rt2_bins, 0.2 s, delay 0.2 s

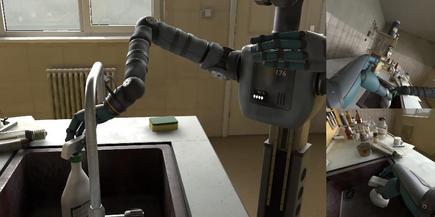R 540 -360 971, 59 6 -81, 9 -100 0, 18, tips 15 31 124, 20 65 126, 4 65 125, -13 59 122, -28 61 109. L 362 73 1253, 17 -95 -26, -92 -5 -39, 96, tips 15 12 123, 21 -106 124, 4 -106 125, -13 -107 122, -28 -104 102. Camera 1033 355 1370, -73 -60 -33, -64 77 1

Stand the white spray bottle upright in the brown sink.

0 128 128 125 128 128 128 245 128 128 128 128 128 128 128 128 128 128 128 128 128 128 128 128 128 128 128 128 128 0 128 128 128 128 128 128 128 128 128 128 128 128 128 128 128
